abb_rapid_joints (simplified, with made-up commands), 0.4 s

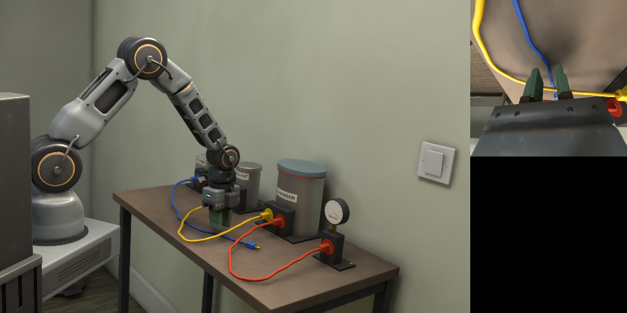R joints 39 33 110 -4 37 75, 392 -280 38, -2 -4 -100, 94 -35 0, 24. Torso joints 546. Base. Camera -788 -760 530, 91 35 -23, 37 -92 8
MoveAbsJ [39.0,32.9,109.9,-4.4,36.6,74.7], v10, fine, tool0;
g_MoveTo 24.2;
Set_torso [545.5];
Set_base [0.0,0.0,0.0];

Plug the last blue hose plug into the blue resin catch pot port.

MoveAbsJ [39.0,36.3,109.7,-4.7,33.3,75.0], v80, fine, tool0;
